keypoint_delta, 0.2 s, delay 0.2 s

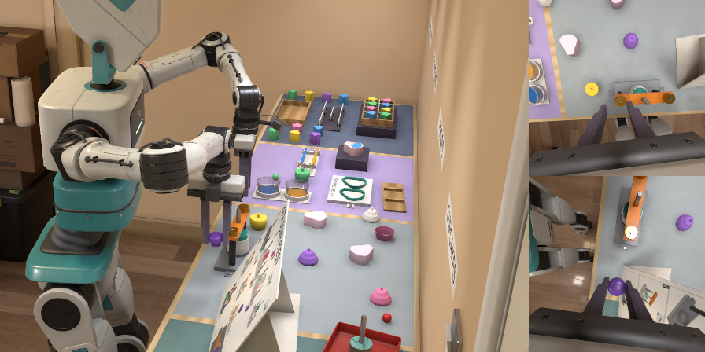R -85 895 1583, 0 100 0, 99 0 -17, 36. L -22 879 1843, 0 100 0, -9 0 -100, 46. Base. Camera 1049, 1 42 91, 100 -4 0

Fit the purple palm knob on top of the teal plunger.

R526471598511499498491499501 L517513608499501499499501499 B500500500
